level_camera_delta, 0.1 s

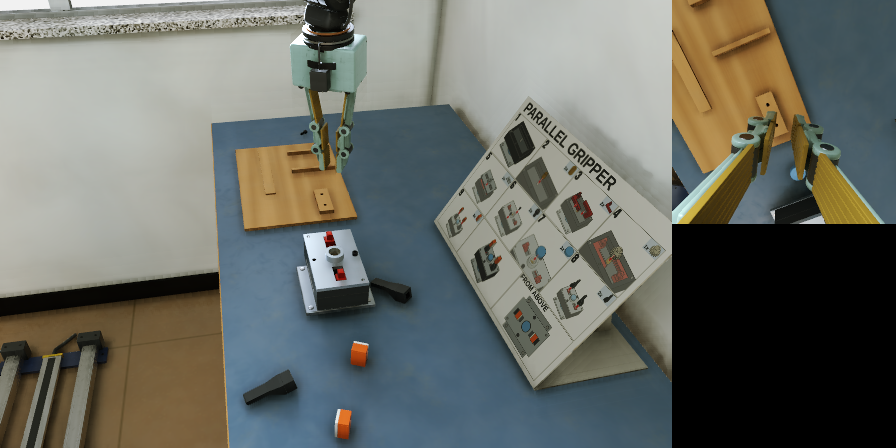R -1 592 1003, 3 100 2, 95 -3 -32, 22. Camera 710, 1 60 80, 100 -1 0

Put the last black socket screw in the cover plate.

R491501543501456498500
